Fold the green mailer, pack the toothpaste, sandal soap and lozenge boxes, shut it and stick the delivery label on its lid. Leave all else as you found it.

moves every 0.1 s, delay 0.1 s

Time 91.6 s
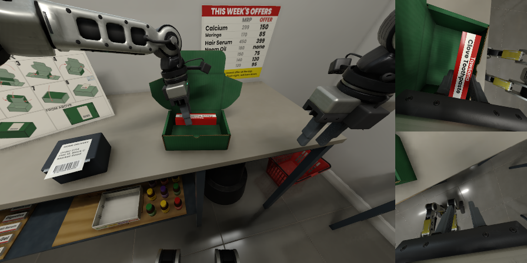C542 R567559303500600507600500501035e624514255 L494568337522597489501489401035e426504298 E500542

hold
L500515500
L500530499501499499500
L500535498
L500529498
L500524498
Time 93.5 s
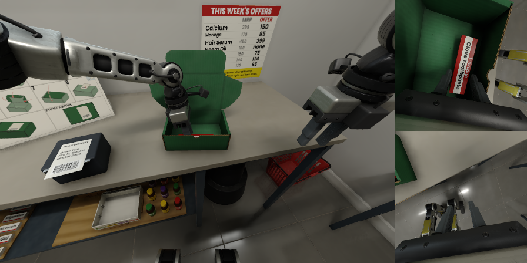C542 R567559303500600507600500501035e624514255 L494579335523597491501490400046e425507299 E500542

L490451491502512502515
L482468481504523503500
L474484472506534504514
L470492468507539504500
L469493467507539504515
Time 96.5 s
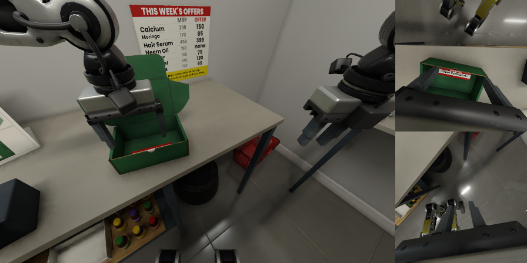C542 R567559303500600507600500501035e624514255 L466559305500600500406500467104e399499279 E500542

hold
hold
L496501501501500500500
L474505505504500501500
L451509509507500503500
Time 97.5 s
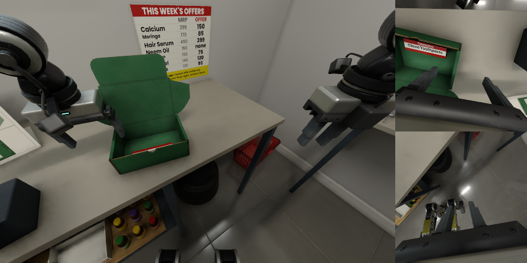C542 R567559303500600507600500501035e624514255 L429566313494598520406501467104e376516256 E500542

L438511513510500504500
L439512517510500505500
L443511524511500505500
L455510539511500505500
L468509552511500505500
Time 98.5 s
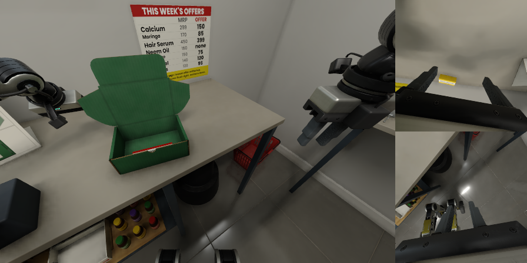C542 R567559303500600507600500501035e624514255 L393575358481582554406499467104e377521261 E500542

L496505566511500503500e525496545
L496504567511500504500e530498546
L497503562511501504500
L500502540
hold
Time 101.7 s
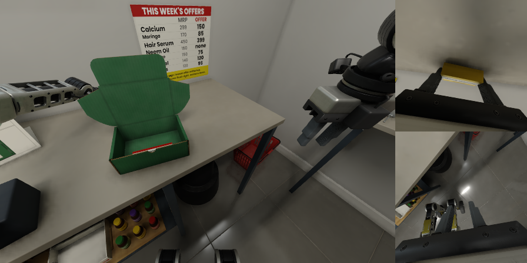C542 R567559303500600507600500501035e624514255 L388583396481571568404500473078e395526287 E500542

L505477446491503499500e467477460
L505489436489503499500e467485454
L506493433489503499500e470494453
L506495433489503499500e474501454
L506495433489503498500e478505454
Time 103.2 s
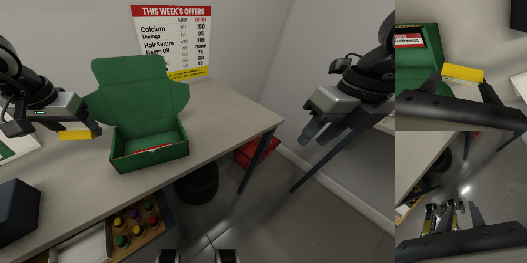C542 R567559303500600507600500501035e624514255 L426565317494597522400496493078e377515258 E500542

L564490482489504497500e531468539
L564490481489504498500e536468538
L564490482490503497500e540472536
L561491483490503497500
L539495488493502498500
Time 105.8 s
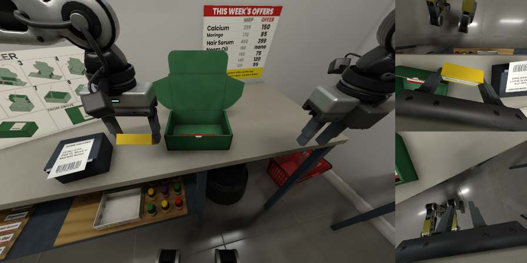C542 R567559303500600507600500501035e624514256 L466559306500600500400500501078e399499279 E500542

R501500500
hold
hold
hold
hold
L513504522511500501500
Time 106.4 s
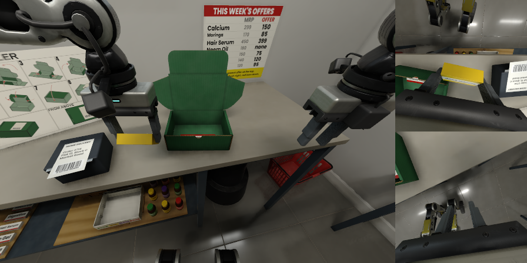C542 R567559303500600507600500501035e624514255 L466559306500600500400500501078e399499279 E500542

L526509543522500502500
L532511552526500503500
L532510553527499502500
L531509553528499502500e540493518
L532508553528500502500
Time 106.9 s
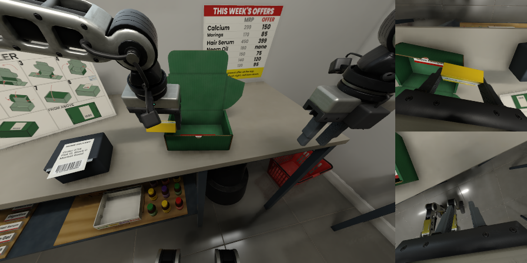C542 R567559303500600507600500501035e624514255 L480564328496593538400496499078e417495289 E500542

L532507552528500502500
L529506548526500502500
L519503530517500501500
L508501511
hold
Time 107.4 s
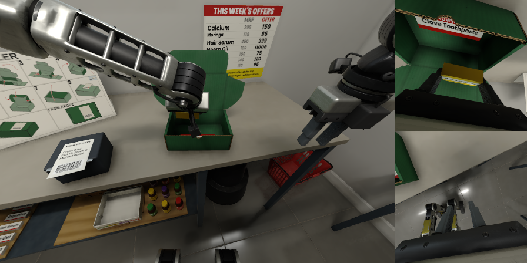C542 R567559303500600507600500501035e623514255 L493567350493571570400493497078e433497296 E500542

hold
L500515504500501500500
L500530507500502500500e505514508
L500535507
L500529505500501500500
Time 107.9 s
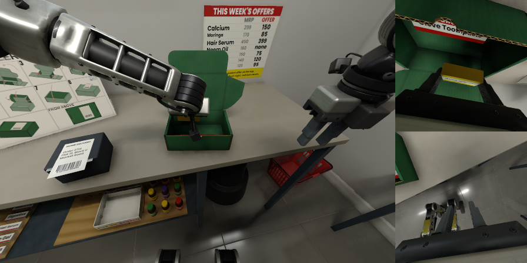C542 R567559303500600507600500501035e624514255 L493575352494571570400493499078e435502299 E500542

L500523503500501500500
L500519501
L500516500
L500515499500500500510
L500510499500500500507
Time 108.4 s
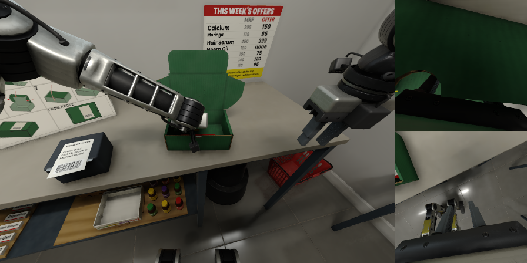C542 R567559303500600507600500501035e624514255 L493586353495571570400493500078e436509302 E500542

hold
hold
hold
hold
L500476498e498482493
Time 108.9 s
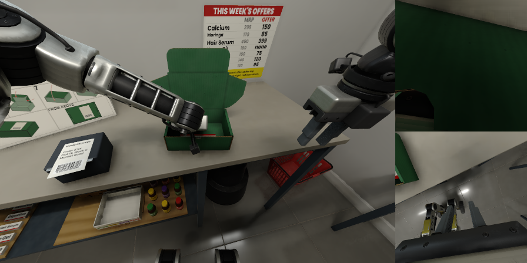C542 R567559303500600507600500501035e624514255 L493587353495572570400494500085e436509302 E500542

L498451494e492466485
L493440487499500500500
L484450479495500500500
L469469471489500499500
L455486464485500499500
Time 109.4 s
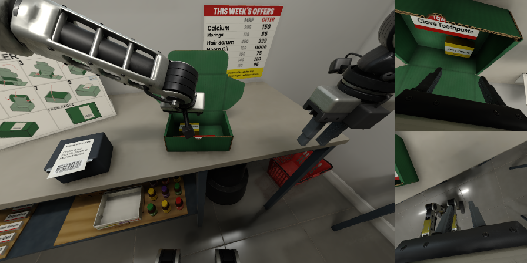C542 R567559303500600507600500501035e623514255 L486564344495576564400494500085e424494292 E500542

L449495460482500499500
L448496459481500499500e445502466
L448496459481500499500e448507463
L448496459481500498500e451514462
L448496459481500498500
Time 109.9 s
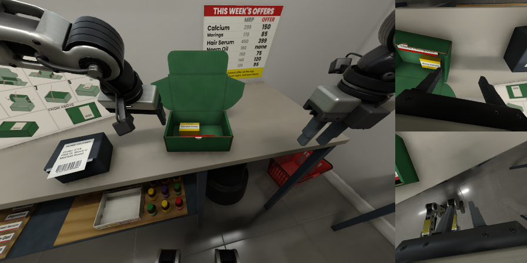C542 R567559303500600507600500501035e624514255 L459561323498593537400497502085e395497274 E500542

L448495459481500499500
L449495459480500499500
L452495461481500499500
L469498475488500500500
L488500490
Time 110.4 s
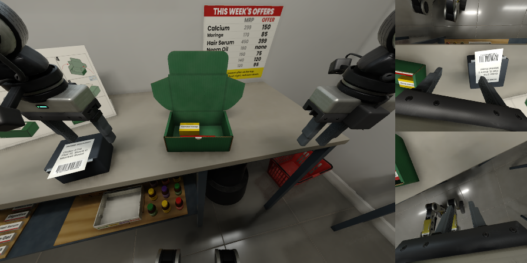C542 R567559303500600507600500501035e624514255 L435559304501600508400500503085e378510256 E500542

hold
L500500500
hold
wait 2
L499500501
hold
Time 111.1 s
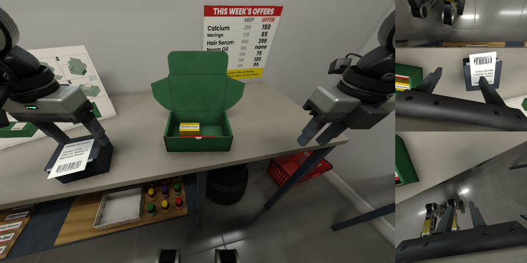C542 R567559303500600507600500501035e624514255 L434559304500600507400499503085e378510256 E500542

hold
hold
B500500503
B501500511
B502500523
B503500536
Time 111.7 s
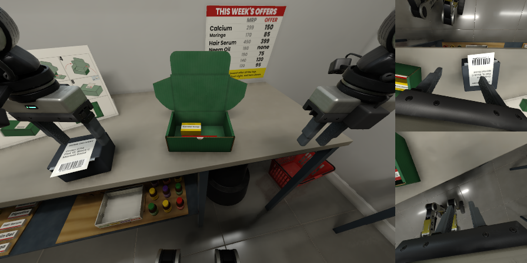C542 R567559303500600507600500501035e624514254 L434559304500600507400499503085e378510256 E500542

R499500501 L499500499 B504500548
B505500557
L499500500500499500500 B506500565
L500500500 B507501571
B507501576
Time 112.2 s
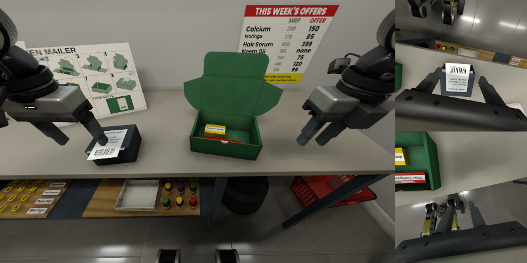C542 R567559303500600507600500501035e623514256 L434559304500600507400499502085e378510255 E500542

R499500500 B507501578
B506500578
B506500576
B506500571
B506500565
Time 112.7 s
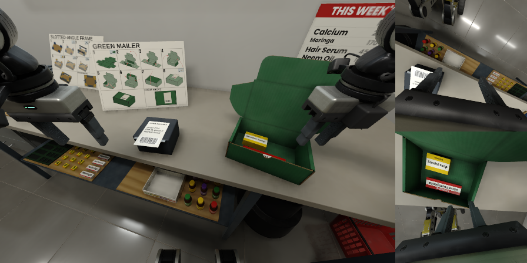C542 R567559303500600507600500501035e623513256 L434559304500600507400500502085e378511255 E500542

B505500556
B504501547
B503501536
R501500499 B502500524
L501500501 B501500511
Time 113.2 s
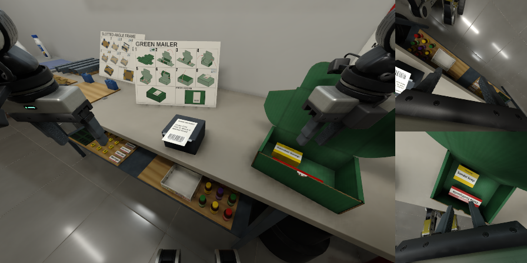C542 R567559303500600507600500501035e624514256 L434559304500600507400500502085e378510255 E500542

L502500501500501500500
hold
L500500500
hold
hold
R517493490508509507507
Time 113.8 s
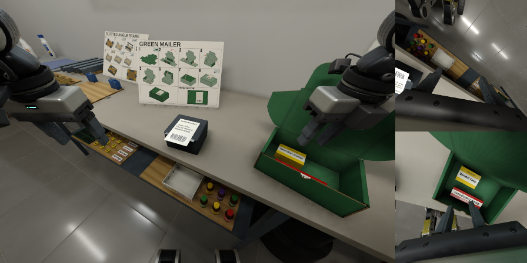C542 R567559303500600507600500501035e624514255 L434559304500600507400500503085e378510256 E500542

R533487481516518513515
R542483476519523518500
R543483478517524520500
R546482480515525522510
R550481480513526524500
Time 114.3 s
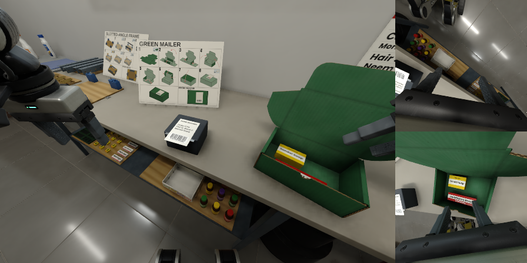C542 R588550292478589540587536468060e629547221 L434559304500600507400500503085e378510256 E500542

R553480483511527526512e480542458
R554480488508527528500e483522464
R555480495504527528512
R555481502500526527500
R554484512495526526500
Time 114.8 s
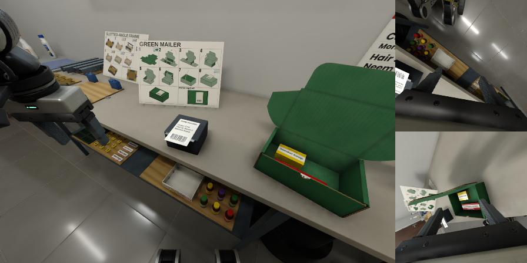C542 R616540287465568565536574442084e622558207 L434559304500600507400500503085e378510256 E500542

R552487523489528524500e513476516
R548490535484528519500e517467528
R543494546481528514500e518459540
R538501552480529511500
R534508553483532510500
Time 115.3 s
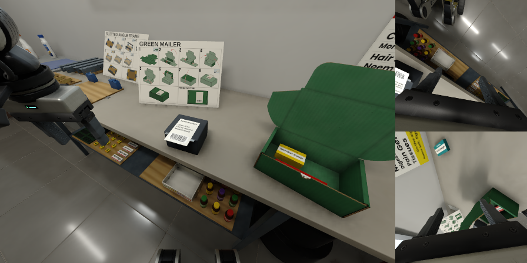C542 R641536306474575561476556421084e630540222 L434559304500600507400500503085e378510256 E500542

R531515550487533509500
R528521546493534510500
R525528543499534511500
R521533539504534512500
R518537536508533513500
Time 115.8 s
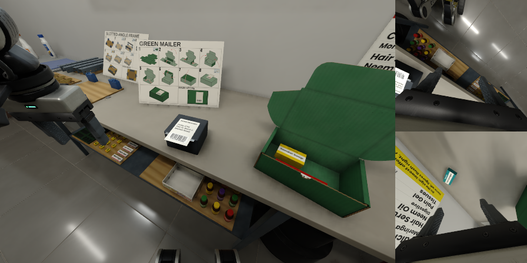C542 R655548329495578562424537447084e630532233 L434559304500600507400500503085e378510256 E500542

R516539533512531514500
R513542530515529516500
R511545527518527518500
R508545523520524519500
R506542519520520518500
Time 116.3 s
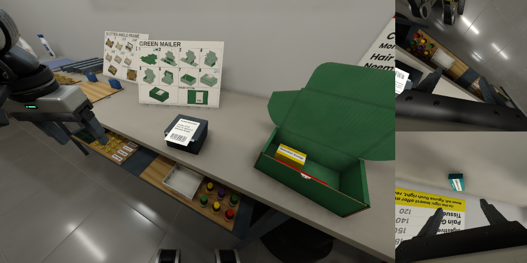C542 R662570344510559580401516501084e630534232 L434559304500600507400500503085e378510256 E500542

R504535515518515515500
R503521508510509509500
R501508503
hold
R499501500500500500500
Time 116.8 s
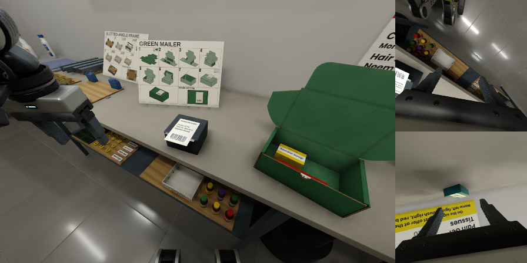C542 R664579348515547587401500517084e630535235 L434559304500600507400500503085e378510256 E500542

hold
R500501500
hold
hold
R503509508
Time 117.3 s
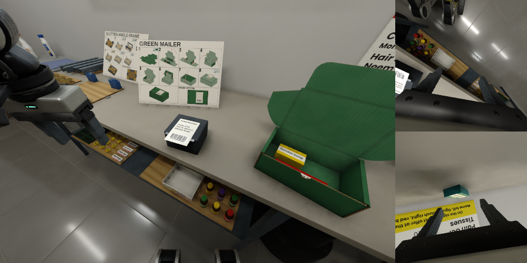C542 R664580348515547587402500517084e630535235 L434559304500600507400500503085e378510256 E500542

R507518516
R507520519
R505515515
R503511513
R502509513
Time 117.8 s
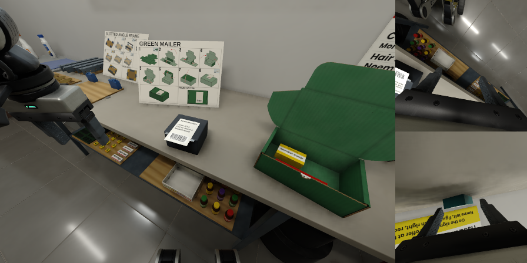C542 R667588356515547587401500517084e629537247 L434559304500600507400500503085e378510256 E500542

R501506510
hold
hold
R500500500500500499460
R500500500500500500460
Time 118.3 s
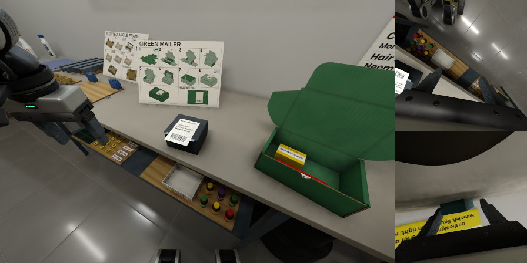C542 R667589358515547587401500517069e628538250 L434559304500600507400500503085e378510256 E500542

R500500500500500500460
R501500500500500500490
R500500500500500500490
R500500500500500500490
hold
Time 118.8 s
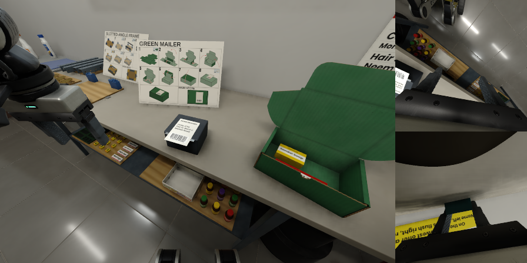C542 R667589358515547587401500517043e628538250 L434559304500600507400500503085e378510256 E500542

hold
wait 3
R497488500500500501500
R493477499499499502500
R484471497498498507500
R472472495496496511500
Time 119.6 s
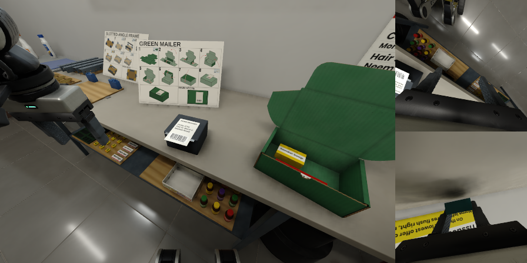C542 R663582358512549586401496516043e629534247 L434559304500600507400500503085e378510256 E500542

R458474492492494515500
R448477491487491516500
R442482490482490512500
R441485490478489506500
R441487491478491503500
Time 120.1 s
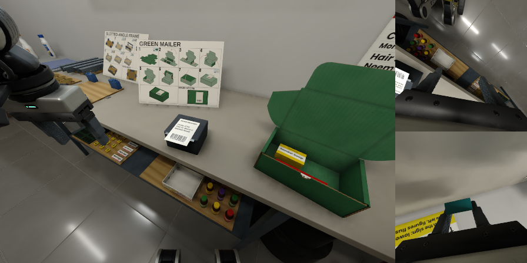C542 R637571353488570571403478505043e629530243 L434559304500600507400500503085e378510256 E500542

R445489492480494502500
R464493495487497501500
R486497498495499501500
hold
hold
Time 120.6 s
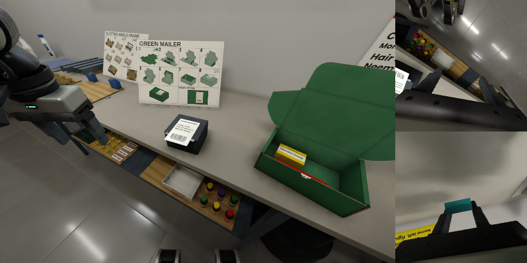C542 R622568351483582555403477505043e628526248 L434559304500600507400500503085e378510256 E500542

B500500499
B499500493
B498500483
B497500470
R501500499 L501500500 B497500458
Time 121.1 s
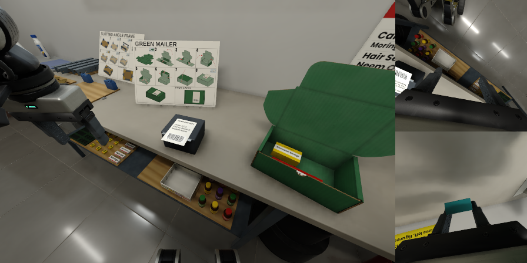C542 R622568351483582555403476505043e628526250 L434559304500600507400500503085e378510254 E500542

B496500447
R501500499 B495500438
B494501431
L501500500 B493501426
L500500501 B493501423
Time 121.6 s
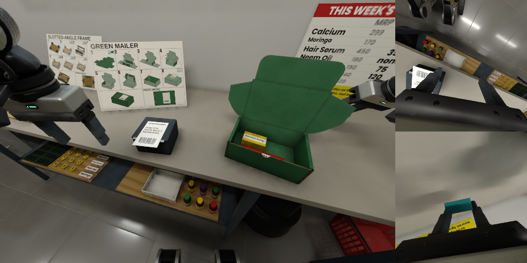C542 R622568350483582555403476505043e628526248 L435559304500600507400500503085e378510256 E500542

R501500499 B493500422
B493500424
B494500427
B494501432
R499500501 B495501440
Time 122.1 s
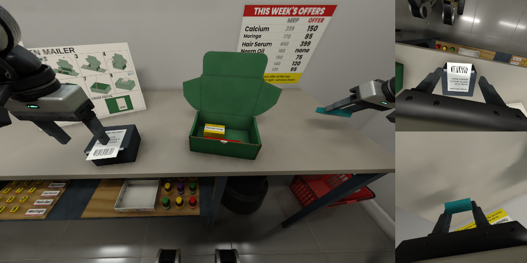C542 R622568350483581555403476505043e628526247 L435559304500600507400500503085e378510256 E500542

B495500449
R499500501 B497500460
L500500499 B498500471
R499500501 B499500484
R498499501 L499500499
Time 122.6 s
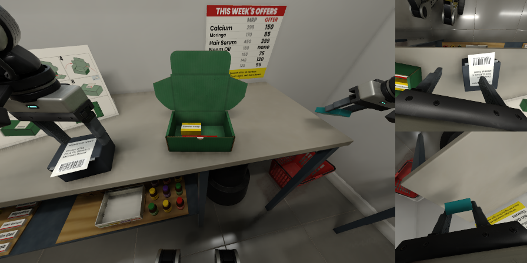C542 R622568350483581555403476505043e628526248 L435559304500600507400500503085e378510256 E500542

L499500500
hold
hold
hold
R475497498498499498500
R451494495496499496500
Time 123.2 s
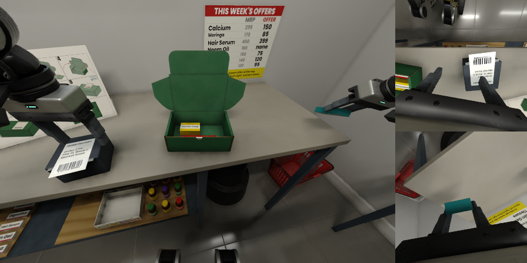C542 R621568350483582555403477505043e628526248 L434559304500600507400500503085e378510256 E500542

R439491493496499495500
R440492493496498496500
R441491493496498496500e492482517
R441490492496498497500
R442488491497499497500
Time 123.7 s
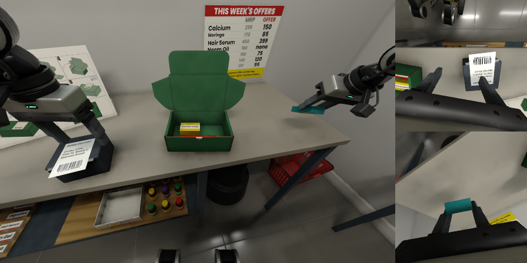C542 R590563347489587549401485504043e625518256 L434559304500600507400500503085e378510256 E500542

R442488491497499497500
R442486490498499498500
R442485489498499498500e477474526
R443485490498499498500e472471527
R442487492498499497500e467472529
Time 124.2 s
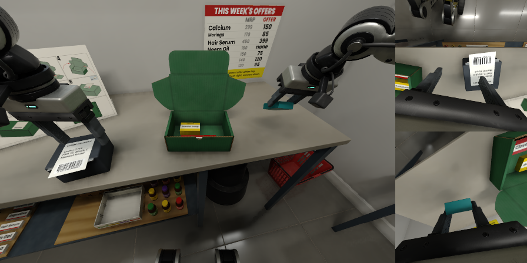C542 R559556342493589545400491503043e614506269 L434559304500600507400500503085e378510256 E500542

R441492495497498497500e460475531
R441496498496498496500
R443502504496498494500
R446508508496497493500
R452514512496497493500
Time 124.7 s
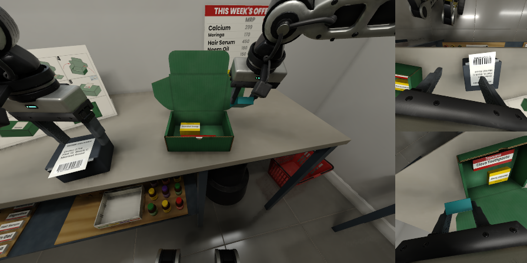C542 R528554341500592539400500500043e588496287 L434559304500600507400500503085e378510256 E500542

R461516513496497494500
R477510509498498496500
hold
R501499501
R501500500
